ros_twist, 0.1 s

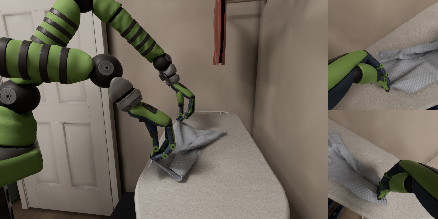R 462 519 952, -12 5 -99, 66 75 -4, 0, tips 15 35 146, 23 45 143, 6 47 143. L 228 797 953, -9 -10 -99, -70 -70 14, 0, tips 14 -32 146, 23 -43 144, 6 -45 144. Camera 907 253 1195, -81 54 -23, 57 82 -4

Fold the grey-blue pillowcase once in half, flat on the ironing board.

right_twist: {linear: {x: 0.003, y: -0.036, z: 0.187}, angular: {x: 0.08, y: -0.03, z: 0.00}}
right_gripper: {position: 0.000}
right_thumb: {thumb_x: 0.000, thumb_y: 0.000, thumb_z: 0.000}
right_index: {index_x: 0.000, index_y: 0.000, index_z: 0.000}
right_middle: {middle_x: 0.000, middle_y: 0.000, middle_z: 0.000}
left_twist: {linear: {x: -0.037, y: -0.069, z: 0.197}, angular: {x: 0.04, y: -0.03, z: 0.00}}
left_gripper: {position: 0.000}
left_thumb: {thumb_x: 0.000, thumb_y: 0.000, thumb_z: 0.000}
left_index: {index_x: 0.000, index_y: 0.000, index_z: 0.000}
left_middle: {middle_x: 0.000, middle_y: 0.000, middle_z: 0.000}
